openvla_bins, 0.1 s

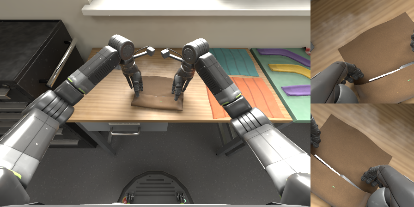R 94 -41 643, -18 92 36, 4 -36 93, 80, tips 15 0 124, 21 93 125, 4 95 125, -13 95 121, -27 94 107. L -77 -58 655, 13 93 35, -3 36 -93, 79, tips 15 -1 124, 21 -93 126, 4 -97 125, -12 -95 121, -28 -95 107. Base. Head 0 52. Camera 1338, 0 -56 -83

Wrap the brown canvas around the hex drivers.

128 127 126 128 128 128 209 128 128 128 128 128 128 128 128 128 128 128 128 128 128 128 128 127 126 128 128 128 207 128 128 128 128 128 128 128 129 128 128 128 128 128 128 128 128 128 128 128 128
